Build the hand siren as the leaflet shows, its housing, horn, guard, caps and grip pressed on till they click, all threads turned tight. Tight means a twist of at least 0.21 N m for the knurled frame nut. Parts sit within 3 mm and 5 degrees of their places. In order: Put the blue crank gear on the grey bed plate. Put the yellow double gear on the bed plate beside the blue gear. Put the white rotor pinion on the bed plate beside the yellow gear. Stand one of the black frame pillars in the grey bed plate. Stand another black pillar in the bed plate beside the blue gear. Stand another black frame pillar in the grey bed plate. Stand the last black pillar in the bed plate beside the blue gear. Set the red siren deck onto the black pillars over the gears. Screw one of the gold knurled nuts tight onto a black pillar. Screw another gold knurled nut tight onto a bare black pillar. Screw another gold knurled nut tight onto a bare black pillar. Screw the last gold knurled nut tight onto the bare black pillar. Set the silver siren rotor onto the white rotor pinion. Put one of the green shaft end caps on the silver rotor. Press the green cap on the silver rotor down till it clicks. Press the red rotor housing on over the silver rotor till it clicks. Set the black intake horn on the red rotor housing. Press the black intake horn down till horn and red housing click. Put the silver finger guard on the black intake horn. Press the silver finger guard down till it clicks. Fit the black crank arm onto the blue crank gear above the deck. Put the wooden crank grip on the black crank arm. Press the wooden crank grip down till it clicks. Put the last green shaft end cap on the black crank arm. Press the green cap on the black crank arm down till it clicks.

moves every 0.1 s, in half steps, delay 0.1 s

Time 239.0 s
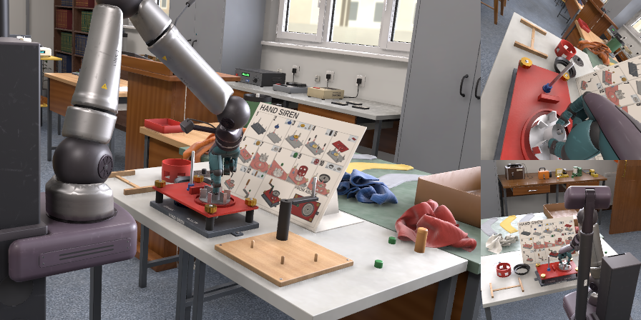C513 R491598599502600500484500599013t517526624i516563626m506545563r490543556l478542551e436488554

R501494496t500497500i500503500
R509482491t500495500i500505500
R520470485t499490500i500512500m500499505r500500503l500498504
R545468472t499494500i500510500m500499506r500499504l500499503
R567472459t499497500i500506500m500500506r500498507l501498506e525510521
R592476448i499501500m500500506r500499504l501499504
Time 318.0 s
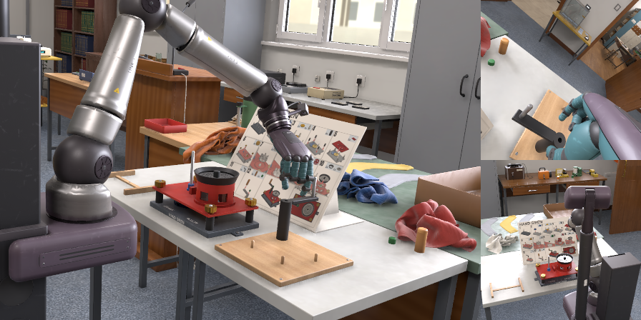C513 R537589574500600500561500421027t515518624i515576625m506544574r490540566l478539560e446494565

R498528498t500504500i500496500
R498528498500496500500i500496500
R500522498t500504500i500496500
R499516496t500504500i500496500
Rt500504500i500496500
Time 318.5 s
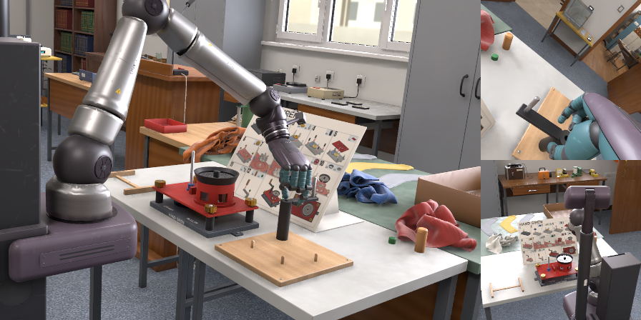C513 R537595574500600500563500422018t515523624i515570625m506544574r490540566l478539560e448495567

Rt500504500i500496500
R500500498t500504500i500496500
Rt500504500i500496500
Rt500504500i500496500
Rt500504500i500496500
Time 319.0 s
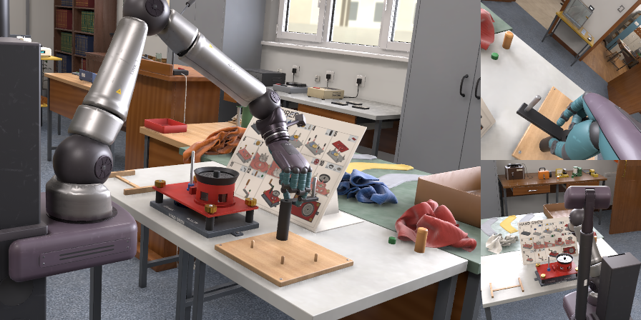C513 R537595574500600500563500422010t516529624i516564625m507544574r490540566l478539560e448496567

Rt499504500i500496500
Rt499500500i499499500
Rt500511497i501489497m500500499r500500499l501500499
R498496498t503522492i504479492m500500497r500500497l501500497
R498488498t504530487i506471486
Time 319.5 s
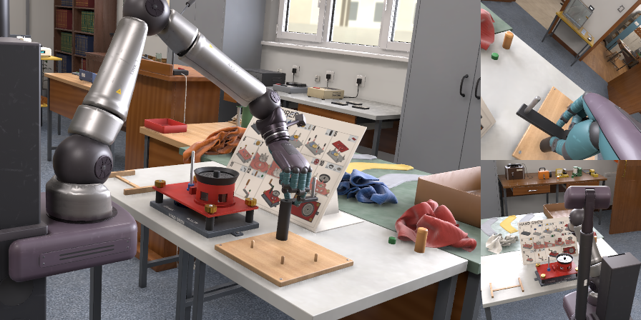C513 R537595574500600500563500422006t515532624i516561625m507544573r490540565l479539559e448496567

R498474498m500500497r500500497l501500497
R500458498t504530487i505471486m500500497r500500497l501501497
R500444498m500500497
R500432498m500500497r500500497l500500498
R500424498500498500500m500500497r500500497l500500498
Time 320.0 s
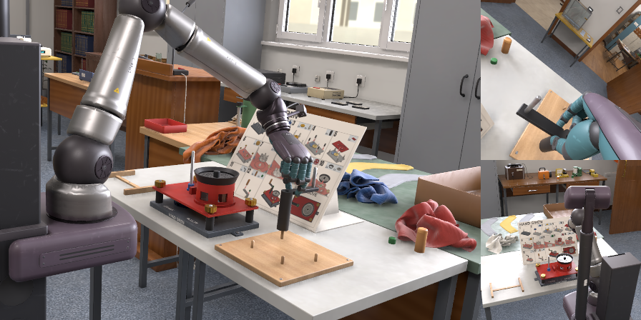C513 R537586574500600500563500422005t515532624i515561625m507544568r490540560l479540554e445493563

R494428503500490500500
R487436510500480500500m500500497r500501498l500501498
R471446526500470500500
R455452542500460500500
R442456552500456500500m500501498r499501499l500501499
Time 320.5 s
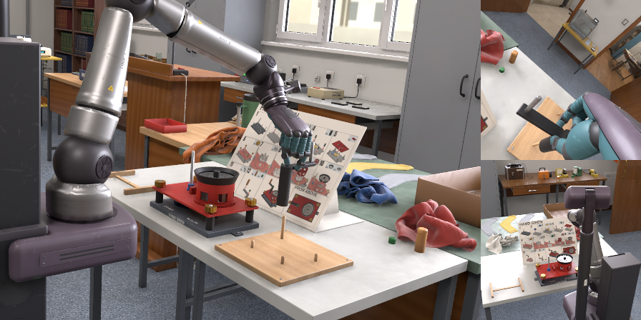C513 R533573578500600500574500433005t515532624i515561625m507544564r491541557l479540552e438488555

R437458556500454500500
R437458556500454500500
R437460556500454500500r500502499
R434462555500452500500
R430466555502452502500
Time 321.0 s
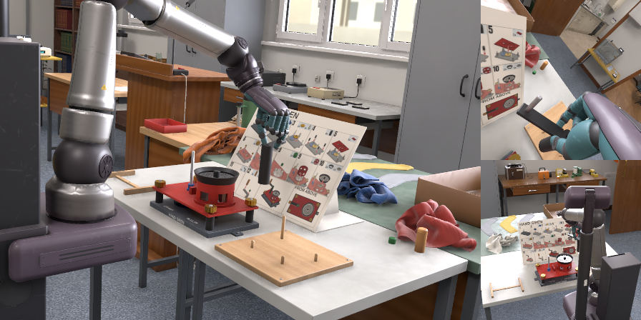C513 R520564590500600499593499463005t515532624i515561625m507545563r490543556l478541551e430485542

R430468553502452502500
R428472551500454500500
R426476552500454500500
R424478550500454500500
R422480550500454502500
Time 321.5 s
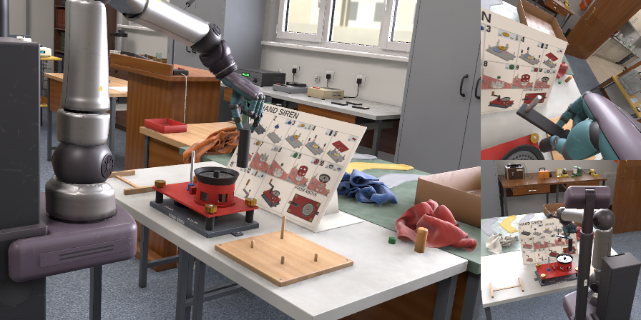C513 R504558602500600499600500498005t515532624i515561625m507545563r490543556l478541551e426483531

R421482548500454500500
R421486548500454500500
R421486548502452500500
R421486548502452502500
R421488548500454502500
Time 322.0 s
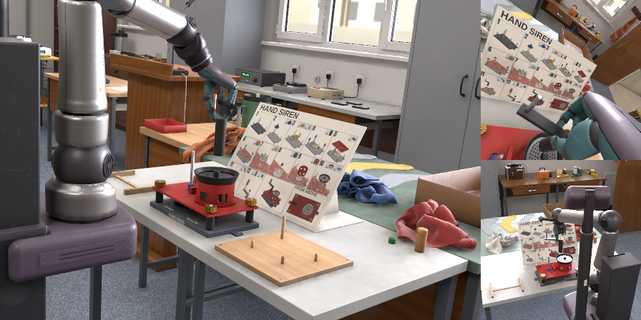C513 R487555614501600500594500533005t515532624i515561625m507545563r490543556l478541551e424484523

R423488546500456502500
R427488544500458500500
R438492536502462500500
R453498526500470500500
R474502515500482502500
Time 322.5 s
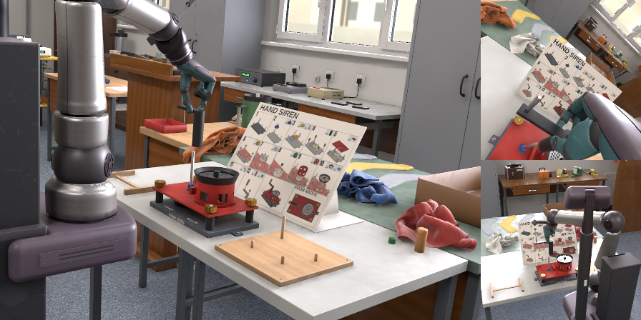C513 R472553623501600500580500560005t515532624i515561625m507545563r490543556l478541551e425484521

R489502505500492502500
hold
hold
hold
R503502496502500500500
R503506496502502500500
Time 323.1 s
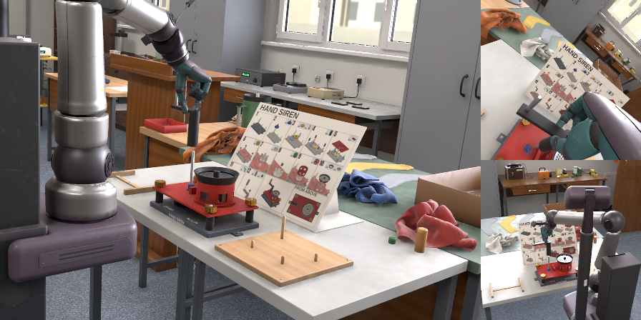C513 R470554624500600500578500563005t515532624i515561625m507545563r490543556l478541551e425484521

R505510495
R504512498502502500500
R504516498
R502518498
R502520498
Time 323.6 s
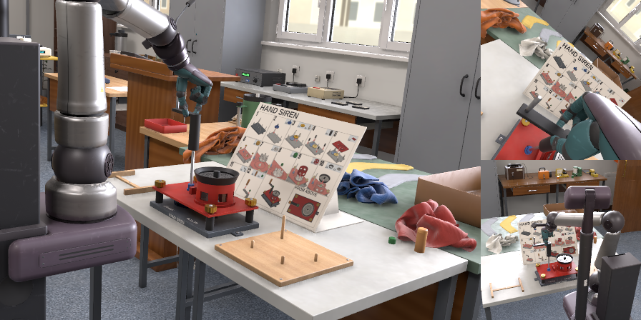C513 R471557624500600501579499562005t515532624i515561625m507545563r490543556l478541551e425484522

R500520498
R500520498
R499518496
R499518496
R500520498
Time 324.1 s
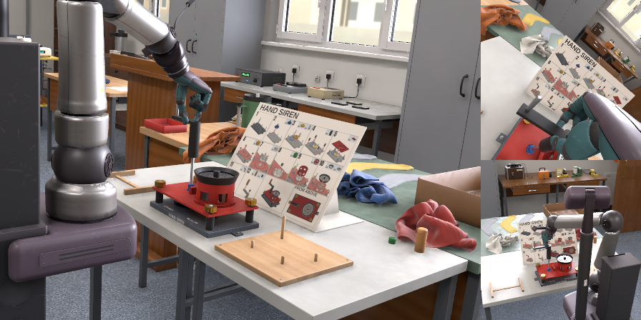C513 R471562624500600501579499562005t515532624i515561625m507545563r490543556l478541551e425484523

R500526498
R500534498
R500542498
R500550498
R502550498
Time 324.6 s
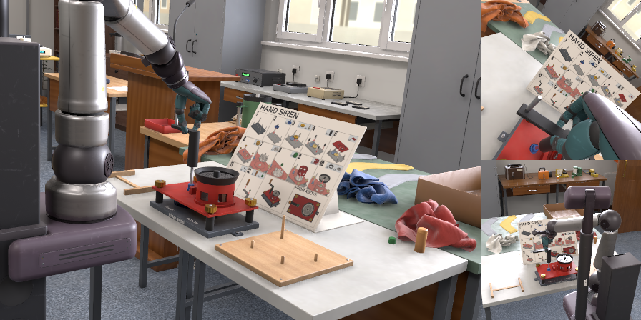C513 R471570624500600501579499562005t515532624i515561625m507545563r490543556l478541551e425483527

R502546498
R501540496
R499532496
R499522496
R500516498
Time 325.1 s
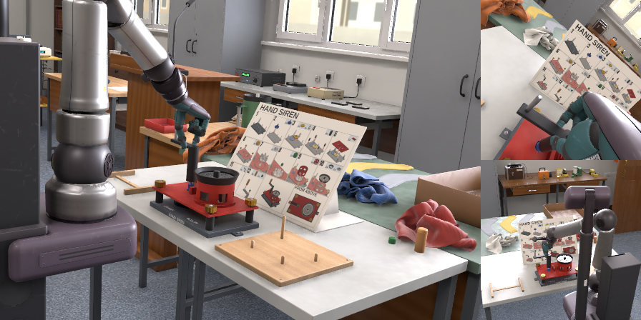C513 R471579624500600501579499562005t515532624i515561625m507545563r490543556l478541551e426483531

R502510498
R502510498
R502510498
R500514498
R500514498
